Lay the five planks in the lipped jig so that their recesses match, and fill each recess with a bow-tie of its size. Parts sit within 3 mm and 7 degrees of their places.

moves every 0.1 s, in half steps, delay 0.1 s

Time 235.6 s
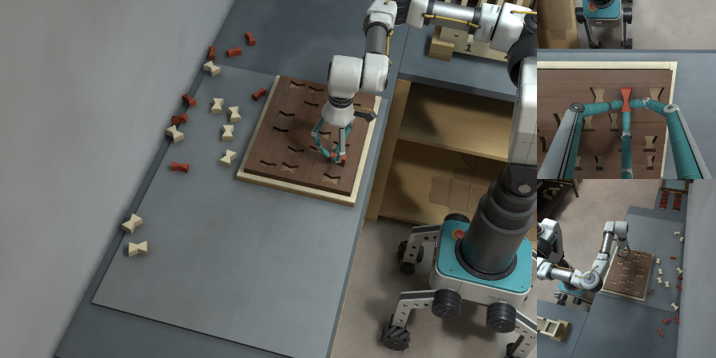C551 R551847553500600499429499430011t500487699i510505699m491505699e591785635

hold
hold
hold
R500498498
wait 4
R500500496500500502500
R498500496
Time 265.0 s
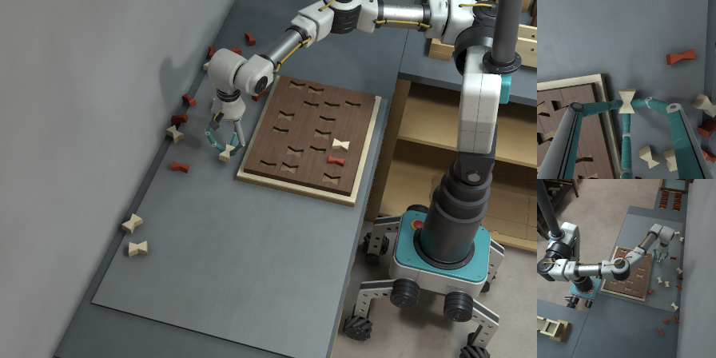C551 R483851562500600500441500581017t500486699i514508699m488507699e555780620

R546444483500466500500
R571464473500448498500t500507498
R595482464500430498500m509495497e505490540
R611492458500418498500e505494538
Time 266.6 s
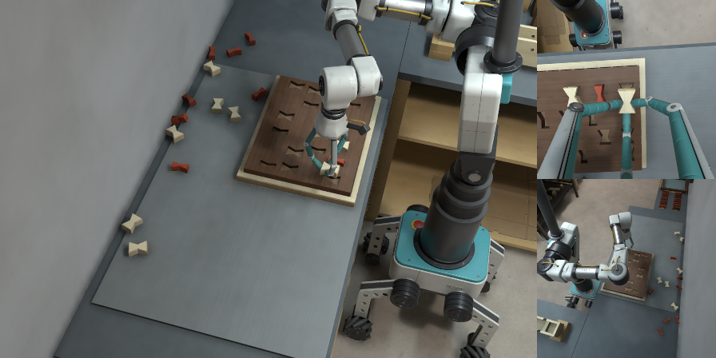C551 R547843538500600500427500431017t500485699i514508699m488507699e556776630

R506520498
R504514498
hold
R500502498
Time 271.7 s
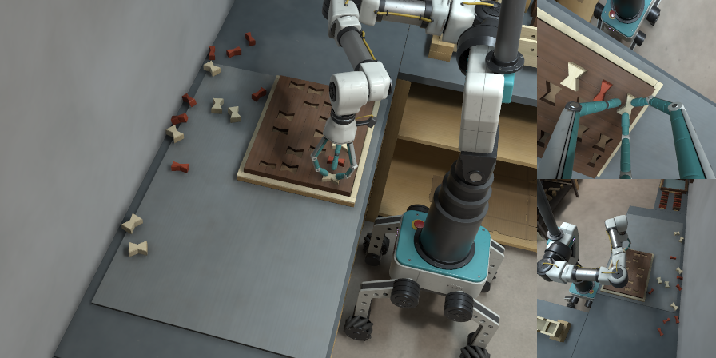C551 R551847539498600498474498404022t500481699i515508698m485506698e556782631

R502538502i508508507
R502524502i509509507m492513506
R502504502i510509507m491513506
R500488506504506498500m491513505
R494478512504512500500i511507505m490512504e504476514
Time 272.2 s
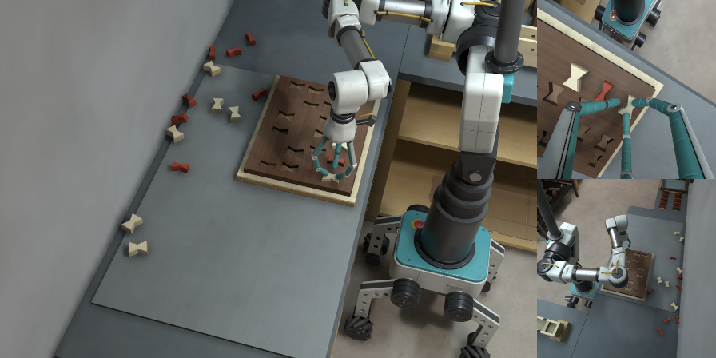C551 R551847539499600499474499404025t500479700i515511700m485510700e556781631

R485474534502526500500i510505502m492506501
R471478565502542502500i501499498m502494497
R458488595500560504500i495495496m506490496
R446496617500572504500i493495496
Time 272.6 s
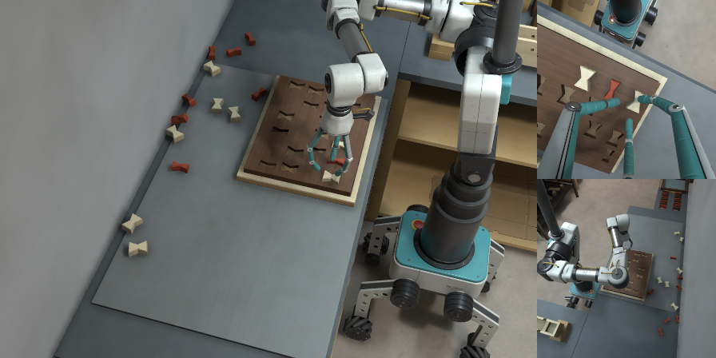C551 R548843545499600500461500408042t500479700i525516704m476519703e557777635

R440498627500580504500
R439498631500584504500
R439498631500586506500i499499499m501499499
R436498629498586506500
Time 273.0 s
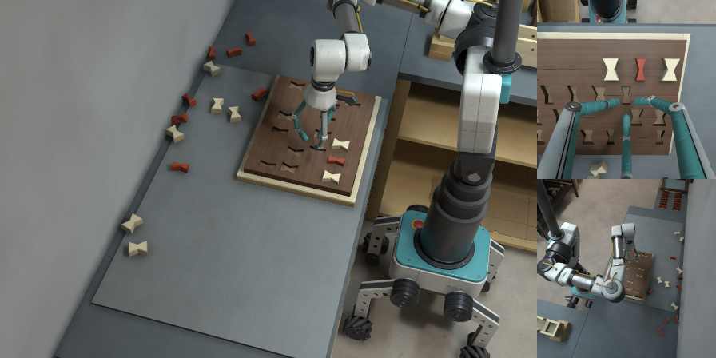C551 R538842566497600501425498434031t500479700i519511700m481511700e563777654

R436498629498584506500e552500587
R436500629498584506500e552500579
R437498631498584506500
R437498631496584506500
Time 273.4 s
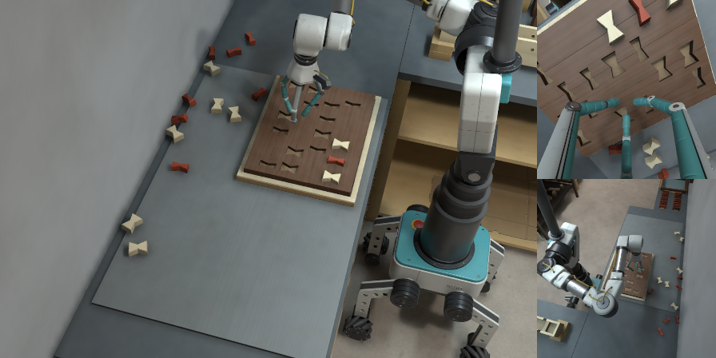C551 R527842589494600501402495480029t500479700i518511699m482511699e572777670

R437498631496584508500
R437498631496584508500
R436498629496584508500
R436498629494584506500e539506539
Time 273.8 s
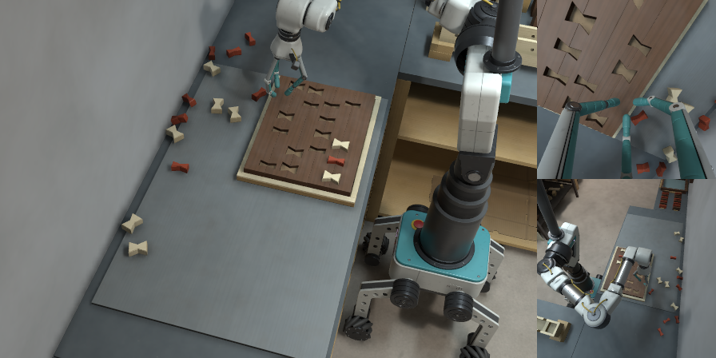C551 R515842613492600502405491531029t500479700i518511699m482511699e580778681

R436498629494584508500e533504531
R439498631492584508500e529504527
R439498631492584508500
R437498631492584508500
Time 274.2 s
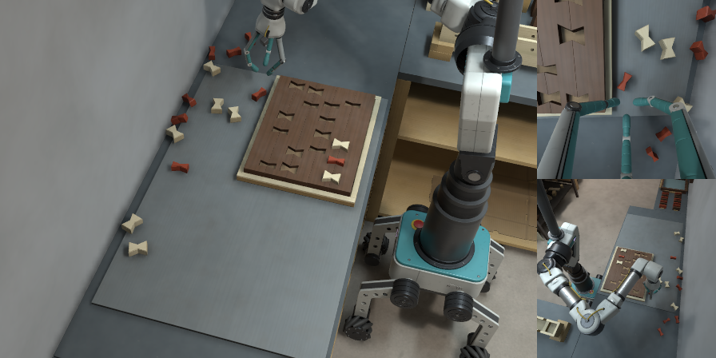C551 R504842636489599503433491573029t500479700i518511699m482511699e586779686

R436496629492582508500
R438496627492580508500
R446500617494574508500
R454508597494562508500e494506494
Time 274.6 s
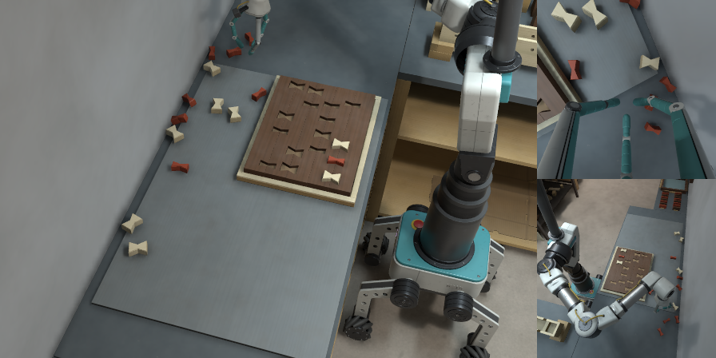C551 R492842659487599503477494597029t500479700i518511699m482511699e588781688

R467518567496544506500
R481530538498526504500
R492538516500512502500
R498542504
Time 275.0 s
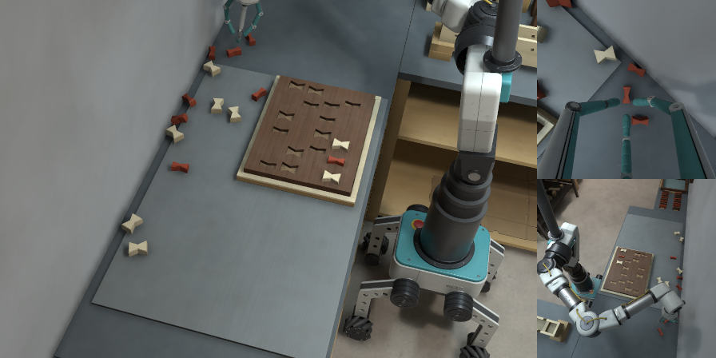C551 R485845673485599504508497600029t500479700i518511699m482511699e587782687

R500534500
R502524498
hold
R502502496
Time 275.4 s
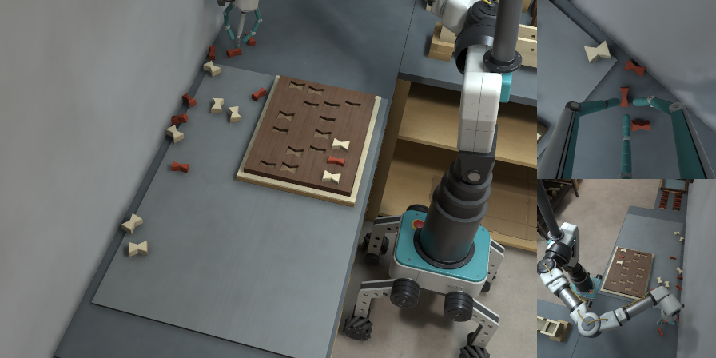C551 R485852674485599504510497599029t500479700i518511699m482511699e587785687

hold
hold
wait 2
R502498498500502500500
R504500498
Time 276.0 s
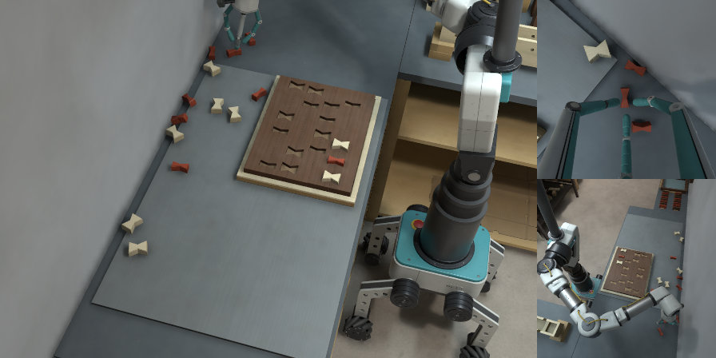C551 R485852674485599505509497600029t500479700i518511699m482511699e587785688

R504510498500504500500
R504520498
R504532498
R502536498t500504499i498499500m502499500
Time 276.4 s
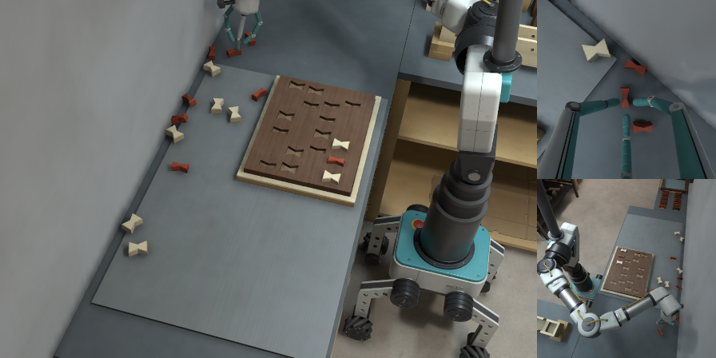C551 R485854674485599505511497599029t500479700i518511699m482511699e587786688

R502528496t500506499i496498500m504498500
R502518498500500500500i496498500
Rt500504500i496498500m504498500
Rt500504500i496497500m504498500
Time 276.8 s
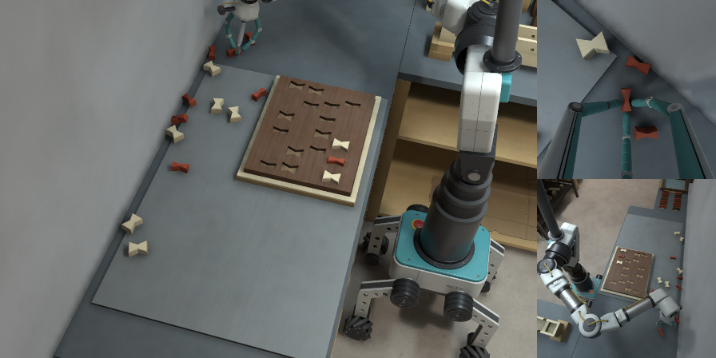C551 R485860674485599505511497599019t500485699i514509699m486509699e587789688

Rt500504500m504498500
Rt500499500i501500500m503498500
Ri501500500m504497500
Rt500503499i496497499m502498499
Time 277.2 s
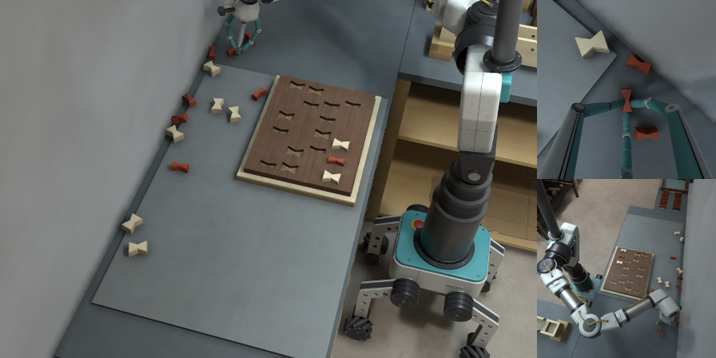C551 R485860674485599504511497599015t500487699i513508700m489507699e587789688

R500490496t500508498i490494497m507496497
R502482496t500509497i489494496m508496496
R502458496m508495496e498478498
R502436498i490493496m508495497
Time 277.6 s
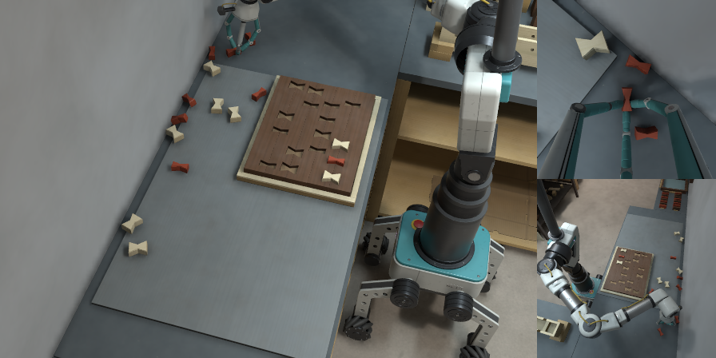C551 R485859674485599504511497599011t500488699i511508699m491505698e587788688

R504418496500498500500t500507498
R510414488500492498500i491493496m508496497
R523430474502476496500
R539450457504458494500
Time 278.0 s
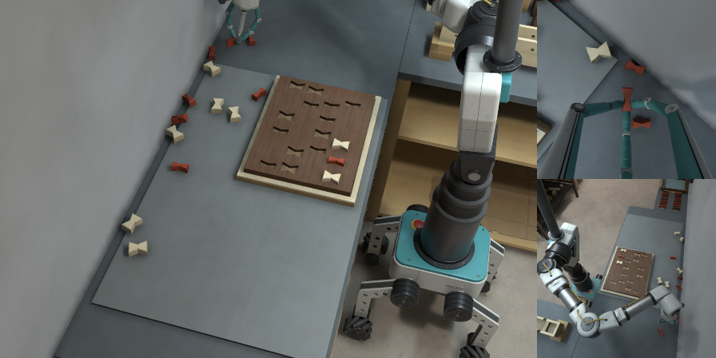C551 R486848674485599504510497599011t500488699i511508699m491505698e587783688

R559474441504438492500e522488518
R573488429504424490500e526492521
R580496418504414490500e526496521
R584498412502410490500e522502518
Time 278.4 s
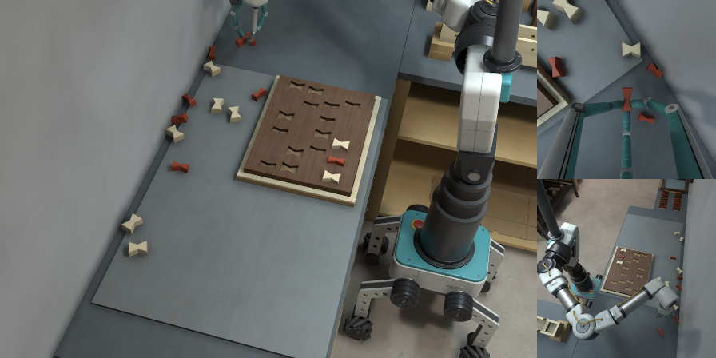C551 R494842665488599502478495597011t500488699i511508699m491505698e591780691

R584496412500408490500t500509497i489492495m510495496e520502516
R584496412500408490500t500510497i487491495m511494496e516502512
R584496414498408492500e516504512
R582498412498408492500i487490495e514504510
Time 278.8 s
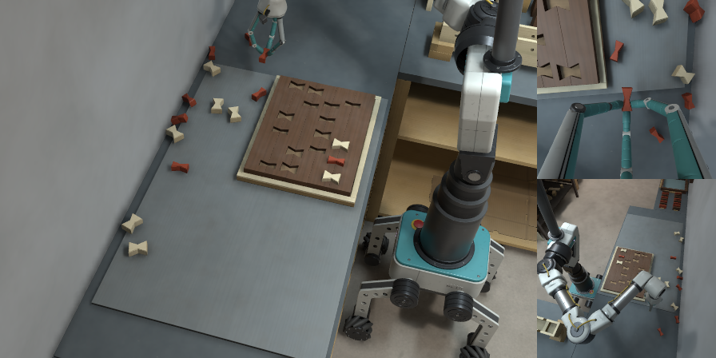C551 R509842650493600498430496571011t500488699i511508699m492505698e595780694

R584498412496410494500
R584498412496410494500
R582498412494410496500
R584498414492408496500
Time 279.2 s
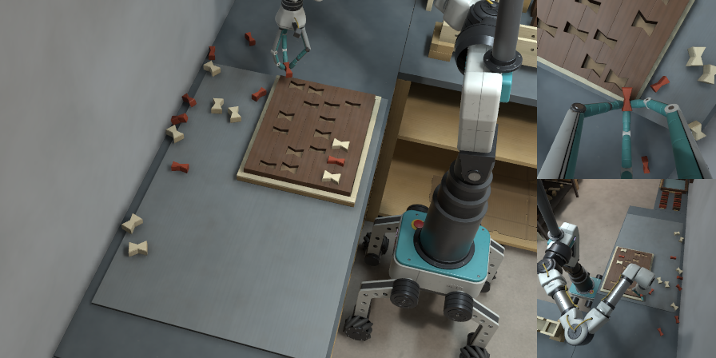C551 R526841633499600494402500518011t500488699i511507699m492505698e597781695

R584498414490408496500
R584498414490410496500e494504496
R580498416490414498500
R573500423490420500500
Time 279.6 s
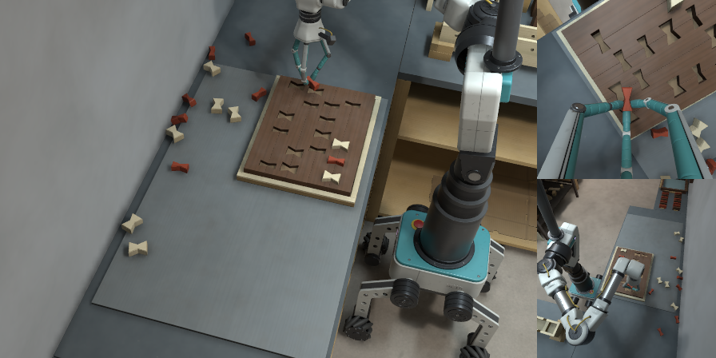C551 R539842620504599490405501470011t500488699i511507699m492505698e596782694

R559508439490436500500
R541516455492454500500
R523522474494474500500
R512522488
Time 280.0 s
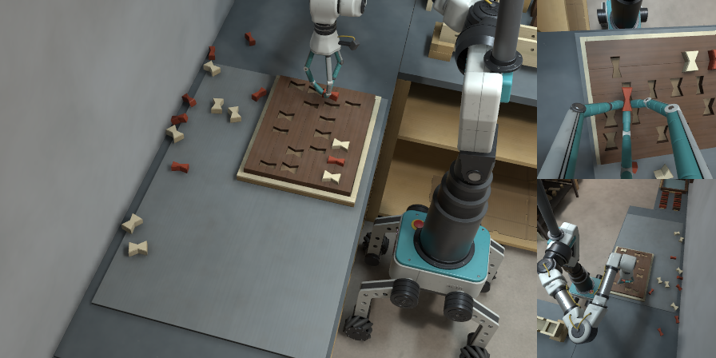C551 R550843609508599488425498434011t500488699i511507699m492505698e594783693

R504518496
R502512498
hold
hold
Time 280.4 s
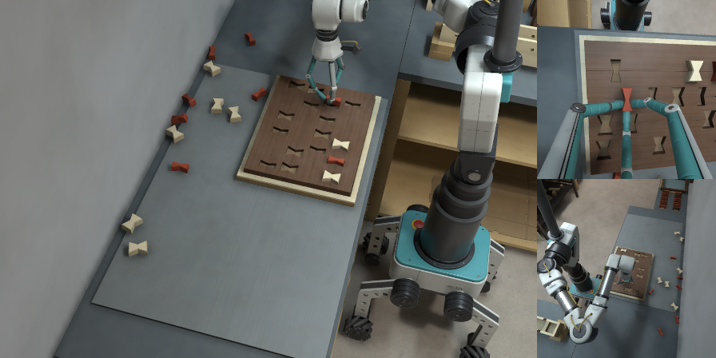C551 R551846607509599487429497430011t500488699i511507699m492505698e594786693

hold
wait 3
Rt500511497i486490494
hold
hold
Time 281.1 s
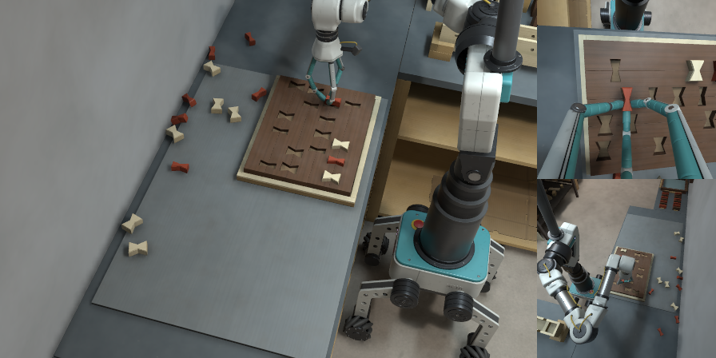C551 R551847607509599487428497430011t500488699i511507699m492505698e594786693

hold
R498500498502498498500
R496500498502496496500
R496506498
R496510500500496496500
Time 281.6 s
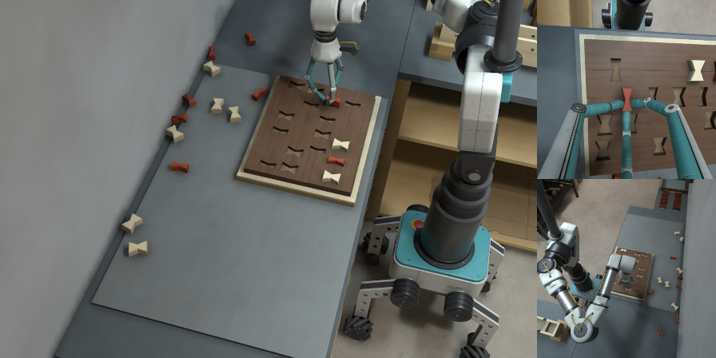C551 R551847607511599487429498429011t500488699i511507699m492505698e593786692

R500514500500498498500
R500512498
hold
hold
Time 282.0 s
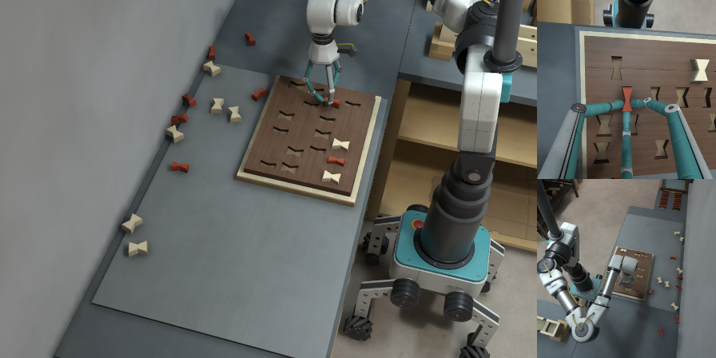C551 R550849608512598487430499428010t500488699i511508699m492505699e593787692

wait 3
Rt500505498i493495497m505497498
Rt500500499i500500501m500500501
Rt500499500i501500500m499500500
Rt500499500i501501500m499501500
Rt500498500i502501499m498501499
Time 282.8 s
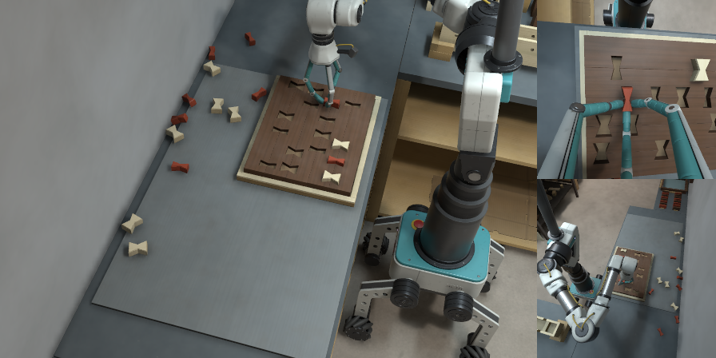C551 R550849607512598487430499428015t500486699i513509699m490506698e592787692

Rt500497500m497502500
Rt500495500i504501500m493504501
Ri503500500m492504501
Rm491505501
Rm492504502
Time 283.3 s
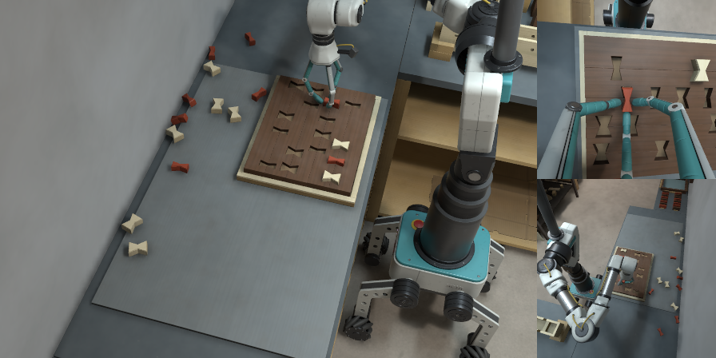C551 R550849607512598487430499428023t500481699i517510699m486508698e592787692

R500496498m493503502
R502492498m493503503
R502482498500498502500
R504470498502494502500
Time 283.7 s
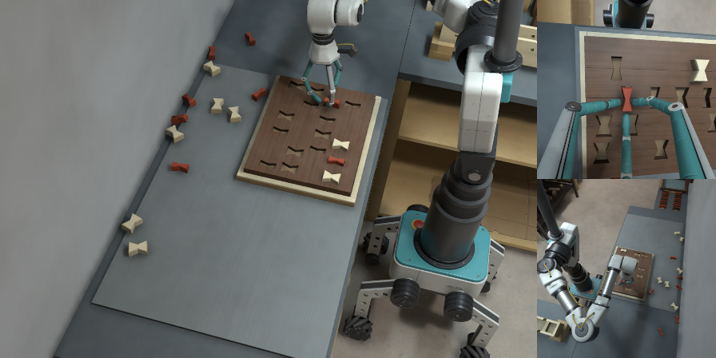C551 R550849607512598487430499428027t500481699i517509699m481511700e592787692

R512466498506470510500m501500500
R526472495512436520500m504498499
R534486495514418524500m505498499e498488498
R530496497514426520500e500490500
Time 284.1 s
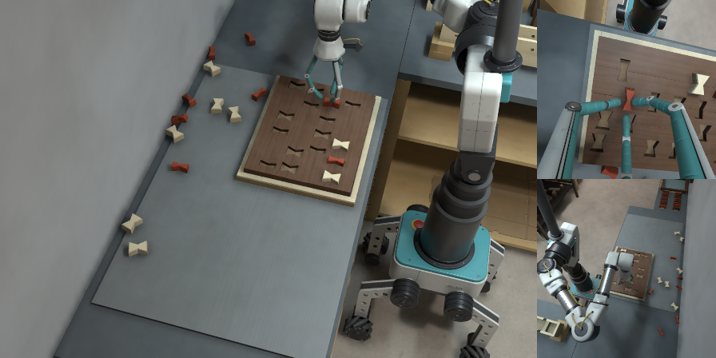C551 R552844608507600494448498414027t500481699i517509699m481511700e592785691

R520508498510452512500
R508520498506476506500
R504534498
R502546500i500501501
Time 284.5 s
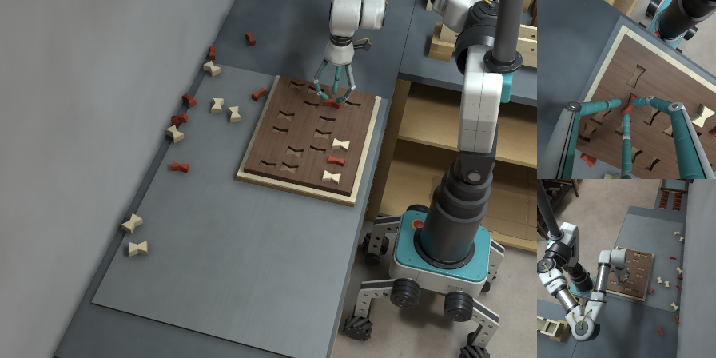C551 R555846608499600500475500403024t500481699i516508698m484509699e591784691

R504550500m499501501
R504546500i501503503
R504544502i501504504m498502503
Ri502505505m498503504
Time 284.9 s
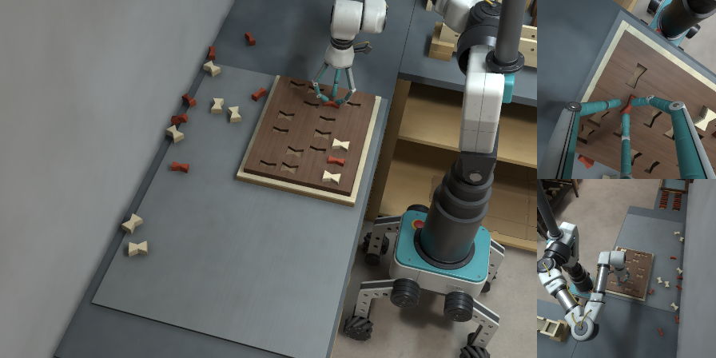C551 R555848608498600499475499403023t500481699i516506696m484507696e592786691

Ri502506506m498504505
Ri502507507m497505506
R504544502i502508507
Ri502508507
Ri502509507m496506506
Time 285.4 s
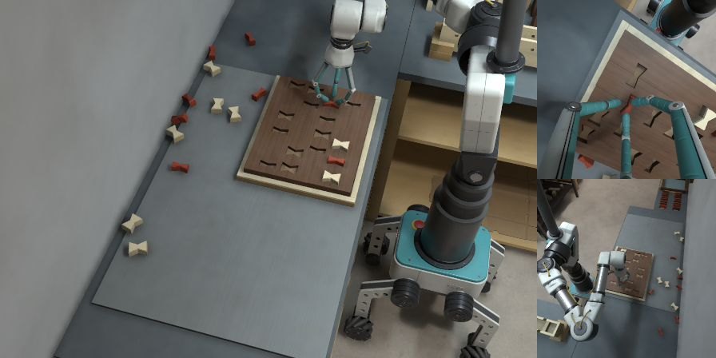C551 R555847608498600499475498403023t500481699i516506696m485507697e592786692

Ri503510508
R504542502i503511508m495507506
R504538502m495507506
R504526502t500498501i506513508m493509506
R502508502
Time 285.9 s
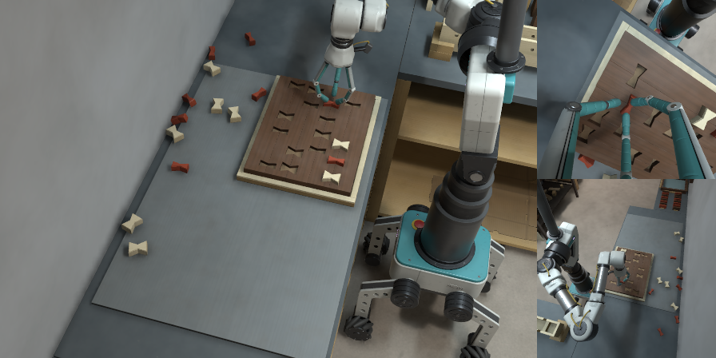C551 R555847608498600499475499403023t500481699i515507699m484508699e592786692

R498494506i508513506m492508504
R490482512502504498500m492507503
R477480528502506498500i508510503
R457482555502510500500i505505500m501497498
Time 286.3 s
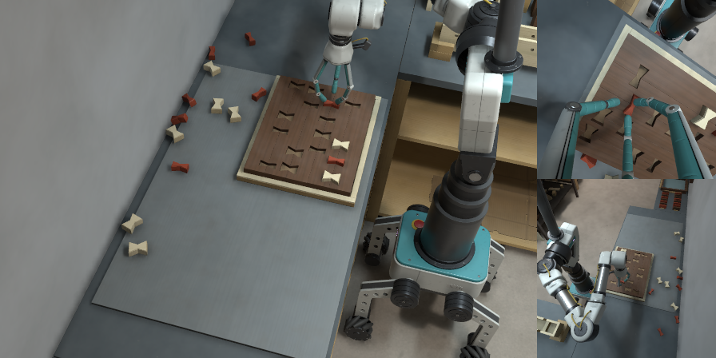C551 R554846610500600500475500403036t500479700i519516704m478516703e592785692

R438490581502514500500i498493496m505494497
R424496601500516502500i495491495m505495496
R416498610500518502500i496492496e538504525
R412498614500518502500m501499499e530502519
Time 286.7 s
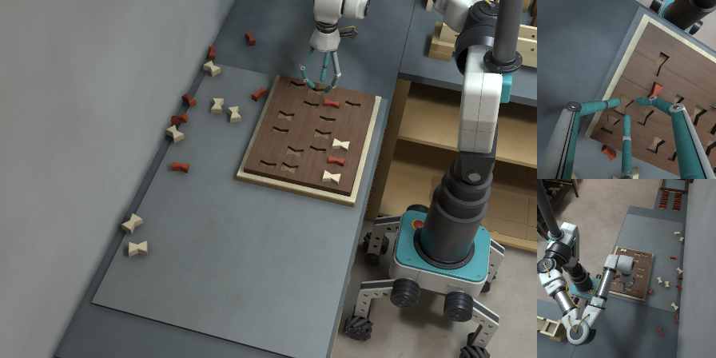C551 R543843624500600500467500406030t500479700i519512701m482511700e599785696

R412498616502518500500e518500512
R412500616502518500500e508504506
R412498616502518500500e500504500
R412498614502518502500e494502496
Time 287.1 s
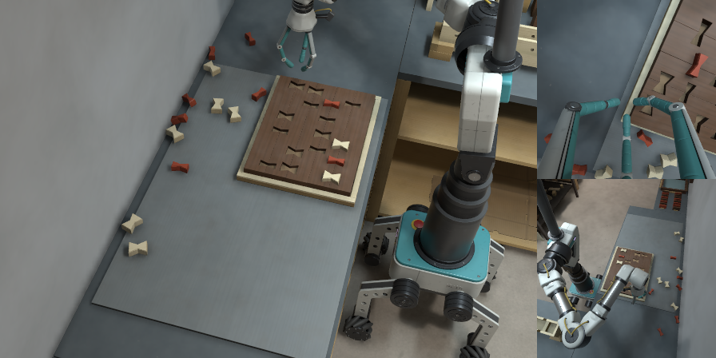C551 R529843642501600500458500409029t500479700i518510700m482511700e600784698

R412498614502518502500
R412498614502518502500
R412498614502518502500
R414498612502518502500
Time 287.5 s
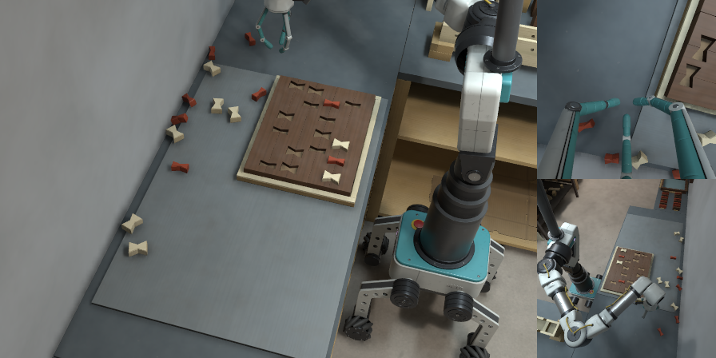C551 R513843663501600500449500414029t500479700i518510700m482511700e598784696

R422502602502516502500
R436506585502514502500
R453518561502510502500
R473530535e476508480
